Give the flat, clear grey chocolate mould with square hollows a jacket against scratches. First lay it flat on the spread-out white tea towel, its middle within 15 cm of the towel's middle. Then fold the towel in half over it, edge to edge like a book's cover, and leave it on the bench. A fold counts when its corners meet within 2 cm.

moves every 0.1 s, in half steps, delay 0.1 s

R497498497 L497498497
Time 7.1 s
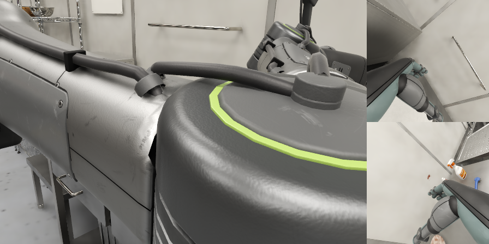C520 R577520396522516596595521475114t518487647i525624648m505625649r485625645l467623622e514516271 L395556559599508488490480403114t518513647i525376648m505376649r485375645l467377622e264543501

Rt500498500i500503499m500501500
Rt500490496i500512494m500507496r500503498l500501499
Rt499480490i500520488m500512492r500512493l499507496
Rt502475483i500524482m500521485r500522485l498516488
Rt501480483i500519482m500519484r500523483l498521483
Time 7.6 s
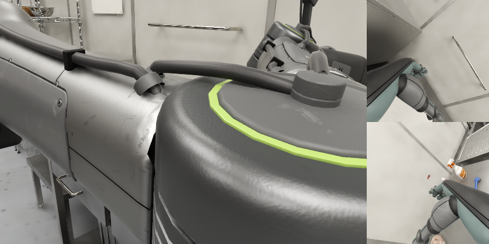C520 R577520396522516596595521475114t517477643i525635644m505631645r485630642l467623622e513516271 L395556559599508488490480403114t518513647i525376648m505376649r485375645l467377622e264543501

Rt501489489r500513488l498519482
Rt497496495m500509492r500507492
Rt499498498i500501498r500505495l499505493
Rt500500499i500499501m500501500r500502499l500501499
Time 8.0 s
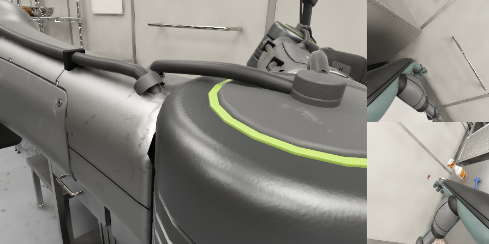C520 R577520396522516596595521475114t518457626i525654626m505651629r485651625l464647602e513516271 L395556559599508488490480403114t518513647i525376648m505376649r485375645l467377622e264543501

R494502500499500499500t501504503i500495505m500495505r500496504l502495505
R490508501494500497500t500505504
R482520501489500494500t500505504i500494505m500495505r500495505
R473530504483498491500t500504504i500495504m500496504r500496504l500500501
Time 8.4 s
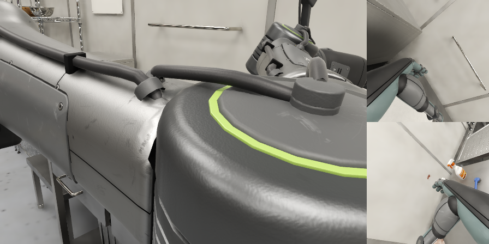C520 R577521396522517596595520475114t518460628i525650630m505649631r485650626l465643606e514517271 L395556559599508488490480403114t518513647i525376648m505376649r485375645l467377622e264543501

R465542507478498488500t500503505i500499501m501500500
R457552511470496487500t500508505i500496503m500497501
R452562514465496487500t500500501i500499501m500499501
R446568516461492485500t500502501i500499501m500499501
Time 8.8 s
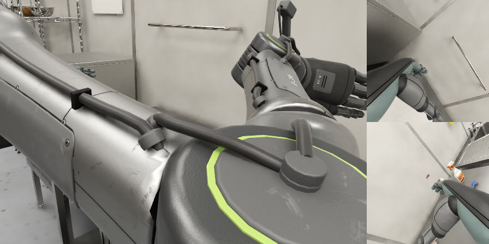C520 R572528397522527594596511474114t518465634i525646633m505647633r485646630l465643606e513526273 L395556559599508488490480403114t518513647i525376648m505376649r485375645l467377622e264543501

R443572516458492485500t500507504i500496502m500498501
R442574518456490487500t500499500i500499500m500499500
R442574518458488488500i500502499m500501500
R442574518456484490500
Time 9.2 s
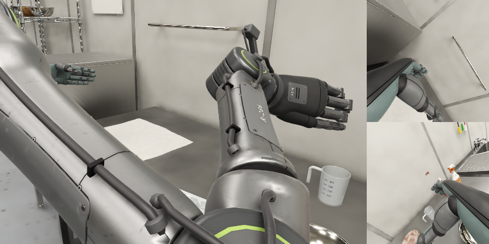C520 R563541399522547586597497477114t518470637i525642635m505644635r485646630l465643607e512544279 L395556559599508488490480403114t518513647i525376648m505376649r485375645l467377622e264543502

R445574518458482491500
R445574518458480491500
R445572518459480492500
R446572516458478494500
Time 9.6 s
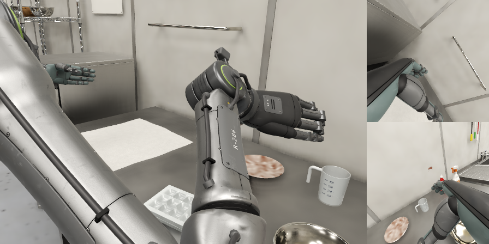C520 R553554402518566573598486488114t518465635i525645634m505646635r485646630l465643607e507562289 L395556559599508488490480403114t518513647i525376648m505376649r485375645l467377622e264543502

R447570518459476495500
R449570516459474495500
R449570516462472495500
R449570516462470495500
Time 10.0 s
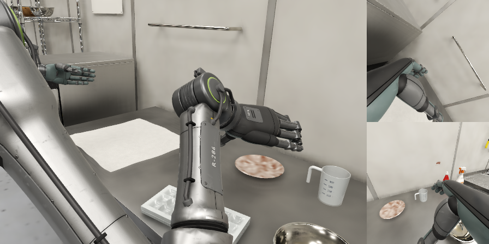C520 R544568405512581557598482505114t518465635i525646634m505646635r485646630l465643607e501577301 L395556559599508488490480403114t518513647i525376648m505376649r485375645l467377622e264543502

R450570518465470495500
R450570518466468497500
R452568516467466498500
R453568515469466497500
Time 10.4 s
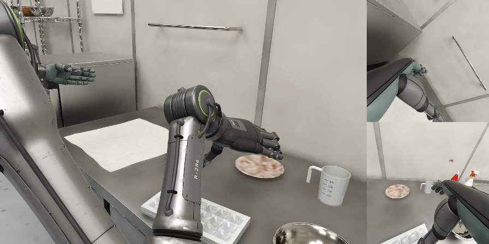C520 R535580407506591541595482526114t518465635i525646634m505646635r485646630l465643607e492590312 L395556559599508488490480403114t518513647i525376648m505376649r485375645l467377622e264543501

R453568515469464497500
R453568515472464497500
R453566515473462498500
R453566515476460498500
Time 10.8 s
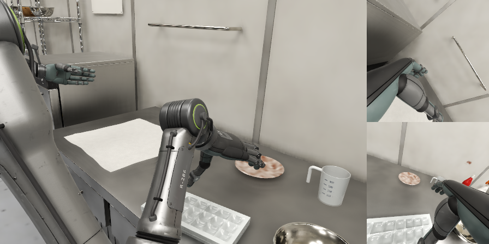C520 R527592409502597524587487548114t518465635i525646634m505646635r485646630l465643607e482598321 L395556559599508488490480403114t518513647i525376648m505376649r485375645l467377622e264543501

R455564514477460497500
R455562514480460497500
R460556511483462497500
R463550508484466498500
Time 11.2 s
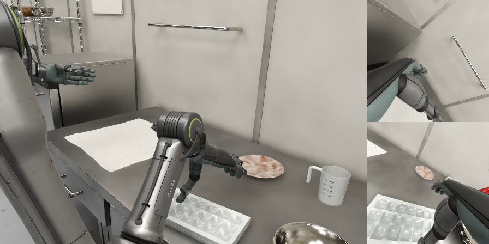C520 R519604412499599510573494568114t518465635i525646634m505646635r485646630l465643607e471604328 L395556559599508488490480403114t518513647i525376648m505376649r485375645l467377622e264543501

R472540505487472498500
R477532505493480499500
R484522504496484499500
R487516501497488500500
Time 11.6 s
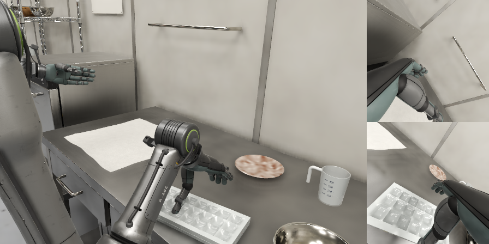C520 R514612413500600502559499581114t518465635i525646634m505646635r485646630l465643607e464607332 L395556559599508488490480403114t518513647i525376648m505376649r485375645l467377622e264543501

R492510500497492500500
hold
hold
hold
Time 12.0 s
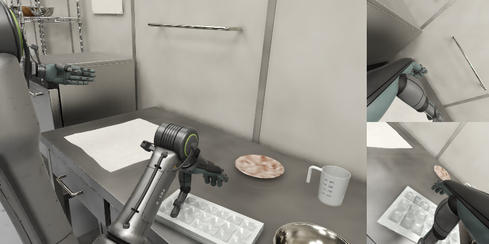C520 R512614414500600500554500584114t518465635i525646634m505646635r485646630l465643607e462608333 L395556559599508488490480403114t518513647i525376648m505376649r485375645l467377622e264543501

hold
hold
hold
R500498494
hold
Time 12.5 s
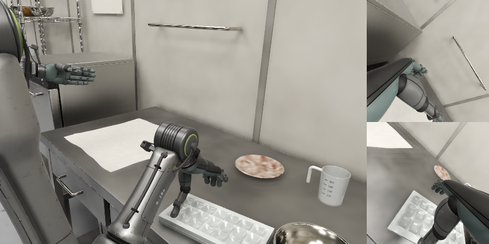C520 R512614414500600500554500584114t518465635i525646634m505646635r485646630l465643607e462608333 L395556559599508488490480403114t518513647i525376648m505376649r485375645l467377622e264543501

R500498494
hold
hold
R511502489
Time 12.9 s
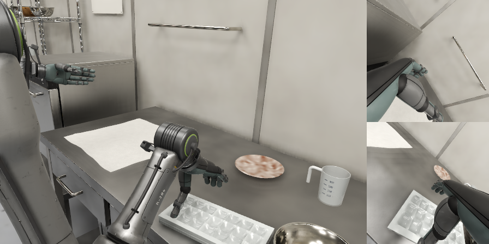C520 R512614413500600500555500584114t518465635i525646634m505646635r485646630l465643607e462608333 L395556559599508488490480403114t518513647i525376648m505376649r485375645l467377622e264543501

R526506478
R544510465500502500500
R556516457
R560522453
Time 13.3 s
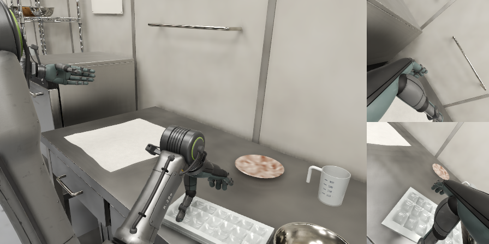C520 R516615410500600500555501584114t518465635i525646634m505646635r485646630l465643607e466606328 L395556559599508488490480403114t518513647i525376648m505376649r485375645l467377622e264543501

R557530455
R539538468
R521546482501502499500
R506544492
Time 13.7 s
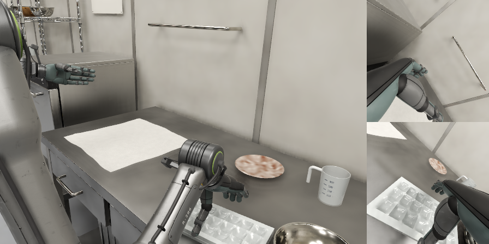C520 R525621404499600500555501583114t518465635i525646634m505646635r485646630l465643607e473601316 L395556559599508488490480403114t518513647i525376648m505376649r485375645l467377622e264543501

R500536497
R499522499
R500510497
hold
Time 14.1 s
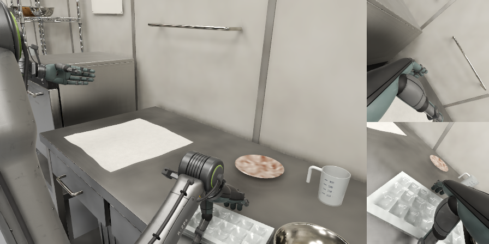C520 R526626403500600500556500583114t518465635i525646634m505646635r485646630l465643607e469603315 L395556559599508488490480403114t518513647i525376648m505376649r485375645l467377622e264543501

Rt500502501i500498502m500498502r500499501l501499501
Rt500506503i500494505m500494505r500495504l501496504
Rt500509505i500491507m500491507r500492507l501493507
Rt500510506i500489507m500489507r500490508l501491508
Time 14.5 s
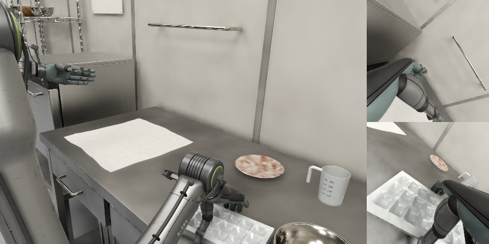C520 R526627403500600500556500583114t518469636i525642637m505642638r485643633l466640609e469603315 L395556559599508488490480403114t518513647i525376648m505376649r485375645l467377622e264543501

Rt500507504i500489507m500489507r500489507l500490508
Rt500504502i500489506m500489506r500489507l500490507
Rt500496498i500499500m500495503r500495503l500495503
Rt500499498i500496501m500499499r500495503l500496503
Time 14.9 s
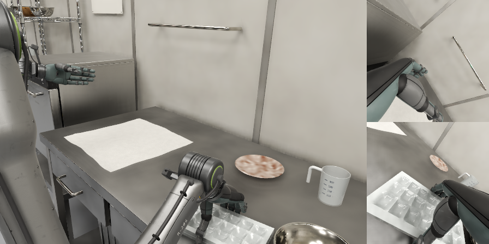C520 R526626403500600500556500583114t518476641i525631645m505629647r485630643l467627619e469603315 L395556559599508488490480403114t518513647i525376648m505376649r485375645l467377622e264543501

Rt501516504i500490503m500497499l500497502
Rt501530508i500481505m500491501
Rt502532508i499479505m500489502r500492502
Rt501532506i499475507m500485503r500489502
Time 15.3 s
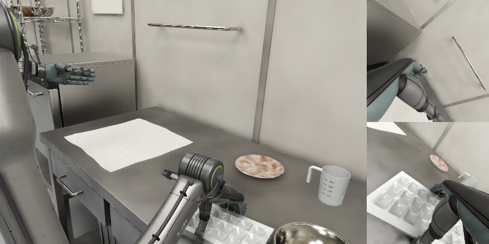C520 R526626403500600500556500583114t518481643i525629645m505629646r485629644l467623622e469603315 L395556559599508488490480403114t518513647i525376648m505376649r485375645l467377622e264543501

Rt501533505i499475507m500485503l500498501
Rt500533505r500491502
Ri499473506r501492502
hold
hold
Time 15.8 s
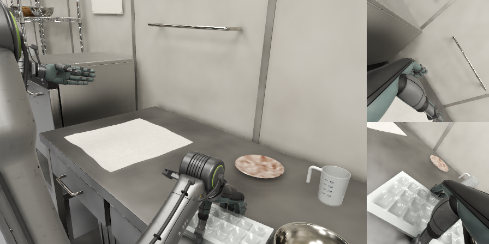C520 R526626403500600500555500583114t519481644i525630645m505628647r485628644l467622623e469602315 L395556559599508488490480403114t518513647i525376648m505376649r485375645l467377622e264543501

R499496499t498532504i500473506r501491502 L504500496506498503500
R500488500 L507502493511498509500
R497472503 L513508490517496514500
R497454508501500499500t496530504r501490502 L516510487521496519500
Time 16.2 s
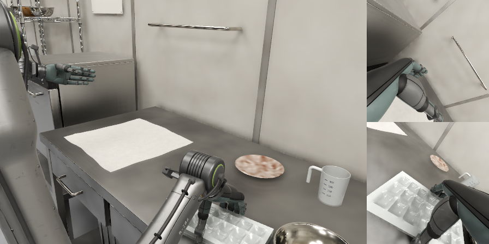C520 R526626403499600499555501583114t520481644i525631645m505629647r485628644l467621623e470602315 L395557559599510489491482402114t518513647i525376648m505376649r485375645l467377622e264544501

R490442524501492499500t494528504 L520514486525496523500
R485438542500482500500t493527503i500474506m501485502 L521516485529496527500
R478454566500472500500t493525503i500476506m501486502r501491502 L527520485531498531500
R474472582500464500500t493523503i500477506 L530522485531500534500
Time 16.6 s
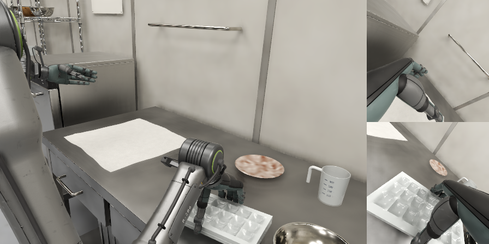C520 R524618407500600500552500585114t520481644i525631645m505629647r485628644l467621623e474602319 L399560558597523494495495400114t518513647i525376648m505375649r485375645l467377622e267550501

R469492594500458500500t493520502i500478506m501487502 L530522485528502537500
R468496599500454500500t493519502 L530520485528504537500
R466498600501454501500t493517502i499479506 L528520483526508538500
R466498600501454501500t493516501i499477506 L531522483526510538500
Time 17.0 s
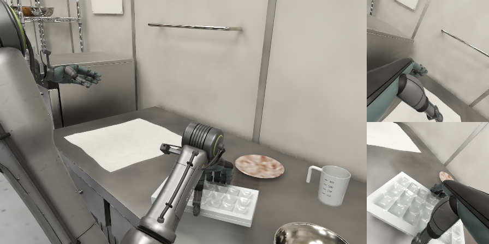C520 R520615422500600499532501595114t519481644i526631645m505630647r485629643l467621623e475604336 L403565556590544500494511401114t518513647i525376648m505375649r485375645l467377622e274560501

R468500599501454501500 L531522483524514538500
R468500599503454500500t493517502i499476506 L533522485524516538500
R468498599503454500500t495523503i499473506m501485502r501489503 L531520486522520537500
R468498599503454500500t496527504i499472506m501484502 L531520486522522537500
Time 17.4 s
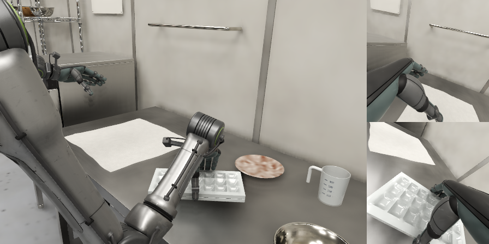C520 R514616439500600499504501600114t517481643i526630645m505629647r485629643l467621623e474603355 L408570554578563502484523404114t518513647i525376648m505375649r485375645l467377622e283568502

R465498599500454500500t497528504r501489503 L530520488521524536500
R465498599500454500500m500485502r500488503 L530520488519526534500
R466498600501456499500t498528504 L530520488518528533500
R468498599503456500500 L528520486518530530500
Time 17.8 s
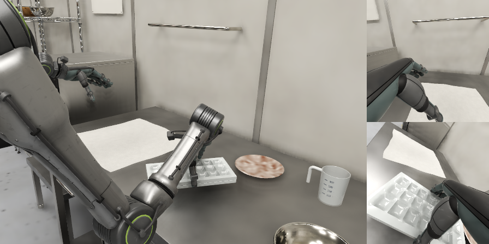C520 R508617457500600499477501597114t517481643i526629646m505628647r486628644l467621623e474599373 L413575552563578501466529411114t518513647i525376648m505375649r485375645l467377622e293573505

R468498599503456500500 L528520486518532530500
R468496596501454501500 L527520488518534527500
R468496593501456501500 L527520488518536524500
R471498587503460500500 L527520488517536523500
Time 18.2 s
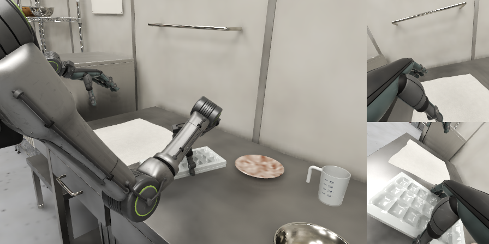C520 R503617474500600499452501588114t518481643i525629646m505628648r485628644l467621623e475592389 L417580551548588499445530422114t518513647i525376648m505375649r485375645l467377622e302577507

R475506575503466500500 L524520488518536521500
R481516558503472500500 L524516488517538520500
R487526535501482499500 L521516488517536517500
R494532517 L521514488515534513500
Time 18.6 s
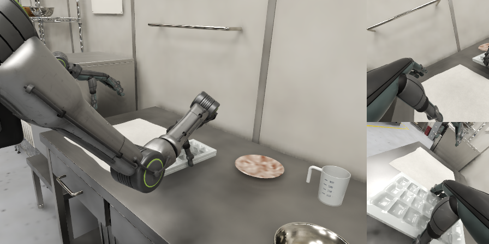C520 R498619488500600499434500575114t518481643i525629646m505628648r485628644l467621623e477583402 L421584549536593499426528439114t518513647i525376648m505375649r485375645l467377622e310579508

R497532503t497527504i499472506r501487503 L517512489513528510500
R500528497t499523504i499479505m500489501r501490502l500499501 L513508490510524507500
R499518496t499507502i500493503m500496501r500497501l500500501 L510506493508518506500
Rt499500500i500501500m500501500r500501500 L506504494506512503500
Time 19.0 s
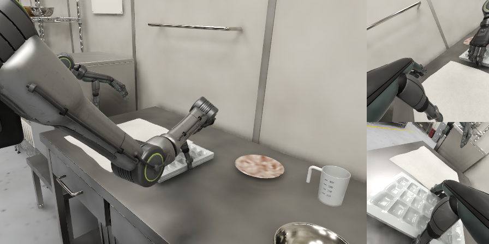C520 R497625491500600499431501572114t519480643i525629645m505628648r485628644l467621623e476582404 L424587548529596501414527456114t518513647i525376648m505375649r485375645l467377622e315581509

Rt498499500r500501499l500502498 L503502497503506503500
Rt498500499i500499500m500501499r500501499l500504498
Rt499500499i500499500r500501499l499506497
Rt498498498i500501498m500503498r500503498l499507496
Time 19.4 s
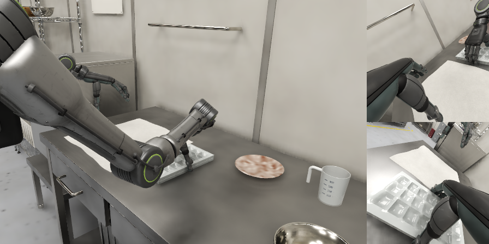C520 R497626491500600500431500572114t519478642i525632645m505630647r485629643l467621624e476582404 L425588548528596502411526461114t518513647i525376648m505375649r485375645l467377622e317581509

Rt499495496i500506495m500508495r500508495l501506496
Rt499490493i500510491m500511492r500511492l501510492
Rt498490494i500511492m500511491r500513490l499513489
Rt500494496r500508493
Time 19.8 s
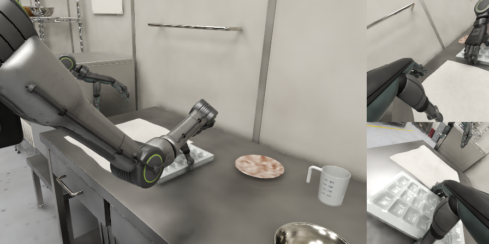C520 R497626491500600500431500572114t518473638i525638639m505638642r485637638l468630618e476583404 L425588548527596501412526461114t518513647i525376648m505375649r485375645l467377622e317581509

hold
Rt501499500r500501499 L500496494
Rl499504496 L500494494
hold
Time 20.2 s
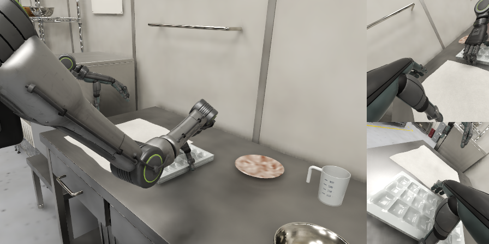C520 R497626491500600500431500572114t516467635i525644635m505644636r485645631l466638612e476582404 L425588548527596501412526461114t518513647i525376648m505375649r485375645l467377622e317581509

hold
hold
hold
Lt500504499i500494498m500498499
Lt500514494i500485492m500489494r500494497l500497498
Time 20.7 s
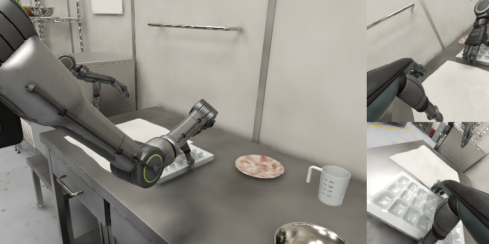C520 R497626491500600500431500572114t518467636i525645635m505644636r485645631l466639610e476582404 L425587548527596501412526461114t518513647i525376648m505375649r485375645l467377622e317581509

Lt500523487i500476483m500478486r500483490l499489493
Lt502524484i500476481m500479484r500473482l499485488
Lt499517485m500482484r500476481l497478480
Lt500509491i500493491m500490490r500488488
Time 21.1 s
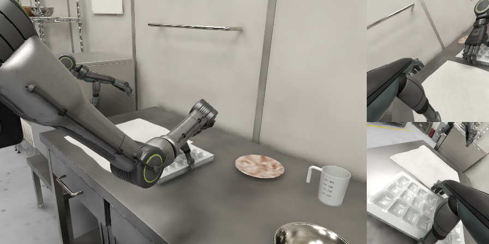C520 R497626491500600500431500572114t518467636i525645635m505644636r485645631l466639610e476582404 L425587548527596502412526461114t519538632i525350631m505353634r485352631l466366615e317581509

Li500497496r500496494
Lt499501498l499495494
R500494497 L501498496t499500498
R500480497 L510502487501506501500t500500499
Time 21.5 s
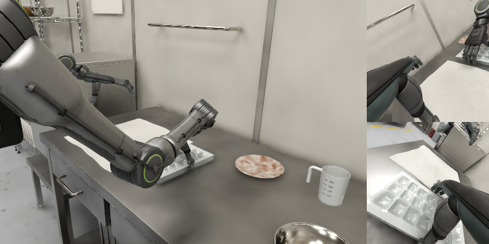C520 R497626491500600500431500572114t518467636i525645635m505644636r485645631l466639610e476582404 L425587548527596502412526461114t518544626i525346625m505346626r485345622l464352600e317581509

R500462497 L521504479501512501500t500499500i500501500r500501501l500500499
R501438493 L536510468503518503500i500501501m500501501
R507422485503504500500 L547512460504524504500t500498502i500502502r500502502l500500501
R523418458507514499500 L560518450504530507500t501498502i500501501
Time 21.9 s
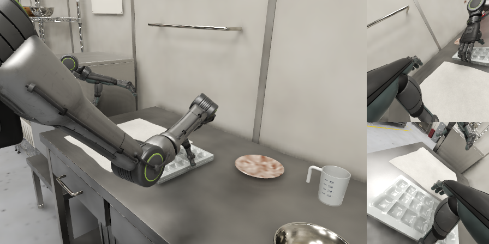C520 R498620490500600500431500572114t518467636i525645635m505644636r485645631l466639610e476582404 L429589544526596501409525468114t517543626i525346626m505346627r485345622l464353602e321583508

R540424430511526497500 L571520441504536507500t501498501i500501501m500501501l500500499
R555438402516536496500 L581524434506540509500t500498501i500501501r500501501
R564448388516542496500 L587524429506542509500t500495503i500504502m500502501r500502502l500501501
R565456381518544496500 L586526427507544510500t500499500i500500501m501500500l500500501
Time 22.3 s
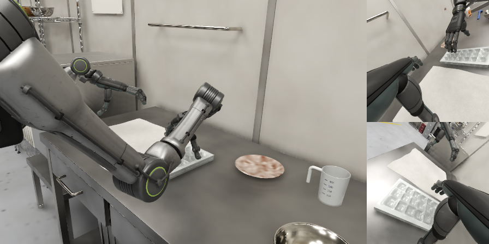C520 R504607480503600507443496582114t518466636i525645634m505644636r485645631l466639610e479587396 L441593535522598498403521489114t518540628i525348628m505347628r485347624l464353600e337589504

R566458379518544496500 L586526427506544509500t500497503i500501501m500501501r500502502l501501502
R565460381520544495500 L587528429506544509500t500501500i500499500r500501501l500499498
R565460381517544495500 L587528429506544509500t500499501i500501501r500502501l500501501
R565460381517544495500 L587528429506544509500t500494504i500504503m500502501r500501501l500501502
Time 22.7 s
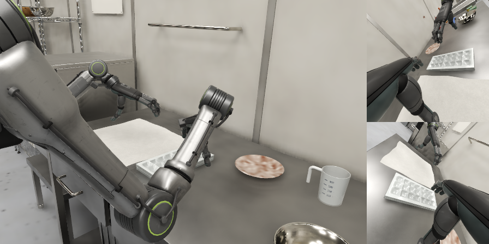C520 R516600460509598517466487593114t518466636i525645634m505644636r485645631l466639610e484594373 L455598523516599496402516515114t518538630i525349629m505348629r485349626l464353601e358593497

R568460381517544495500 L586526427506544509500t500499502i500503503m500502503r500502502l500501501
R566460382518544493500 L587526426506542509500t500499501i500501501m500501501l501502503
R565460383518544493500 L589528425506542509500t500495503i500503502m500502501r500502502l501502502
R561462388518542493500 L591530425506542509500t500501500i500501501m500503502r500501501
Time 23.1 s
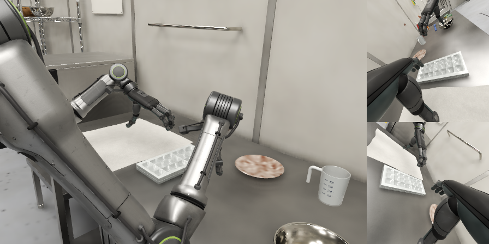C520 R528593441518595524490478597114t518466636i525645634m505644636r485645631l466639610e491595347 L470604511509600496409510540114t518535632i525352631m505350631r485351628l465356605e378592489

R556464395517540495500 L590530423506542509500t500499501i500502501m500501501r500501501l500501501
R549470410514534495500 L587530426507540507500t500504499i500500501l500499500
R540474427513528496500 L580528430506536506500t500501501i500499500r500501501l500501501
R530480445510522496500 L570524440504530504500t500497502i500502501m500501501
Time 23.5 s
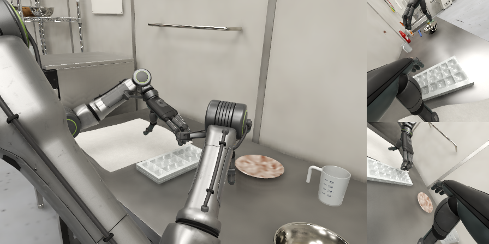C520 R538587424526592528511468594114t518466636i525645634m505644636r485645631l466639610e496590321 L486609498503600498421503561114t518535633i525354633m505352632r485353629l465356605e397587481

R520484461507516496500 L556518451503524503500t500501500i500501501m500500501
R510490476 L541514462501518501500t501500500i500501501m500499500
L527510473501512501500t500495503i500504502m500501500
L516504485t500501500i501500500m500502501
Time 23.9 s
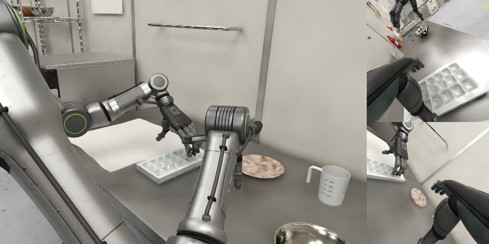C520 R542585418530591530518464592114t518466636i525645634m505644636r485645631l466639610e497585309 L496613490500600500431500572114t518534634i525355634m505351632r485353630l466360609e408581476

Li500499499m500502502
Li500498499
hold
hold
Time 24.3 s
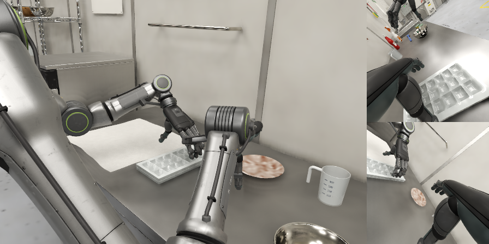C520 R542585418530591529518464592114t518466636i525645634m505644636r485645631l466639610e497585308 L498613489499600500432500573114t518535634i525355634m505354634r485353630l466360609e411579475

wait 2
R494496503 L494498503
hold
L494498503
L496498501
